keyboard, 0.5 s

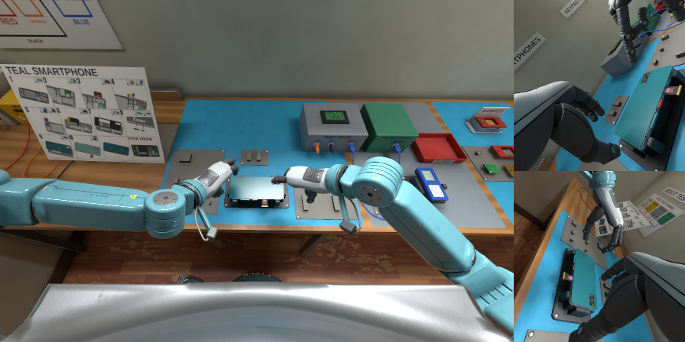R 95 484 241, -9 98 20, -88 -17 43, 65, tips 17 -7 124, 15 102 125, 6 44 74. L -85 495 274, 8 93 37, -50 35 -79, 51, tips 15 -14 125, 21 -80 125, 4 -80 126. Base. Head 0 58. Camera 587, 0 85 53, 100 0 0

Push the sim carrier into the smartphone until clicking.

R> d71 r11 w17 i5 e19 j5 z6 thumb -1 -1 0 index 1 0 1 L> d53 f6 s18 k4 q14 l9 x1
